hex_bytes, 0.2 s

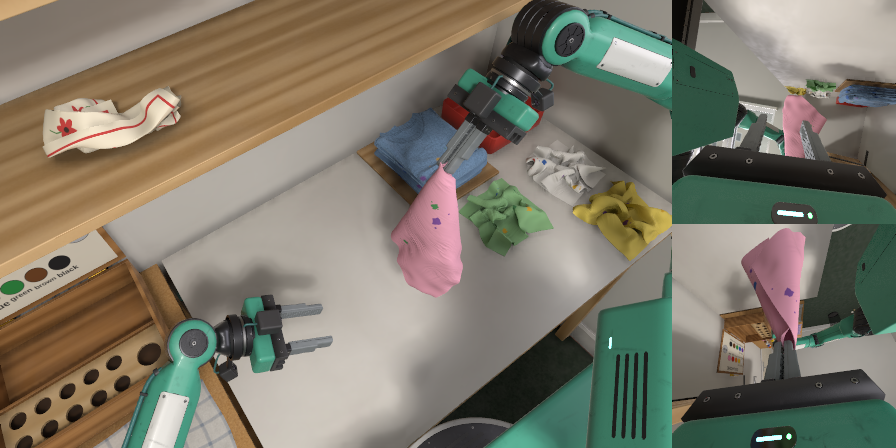R 132 509 464, -57 71 -41, 58 0 -82, 3. L -76 730 312, 89 38 27, -30 1 96, 50. Base. Camera 938, -5 81 58, 100 7 0

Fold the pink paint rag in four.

7EF7FD7F37FB7F180FFFB7FA7FB80280F7EF8128C6800800800
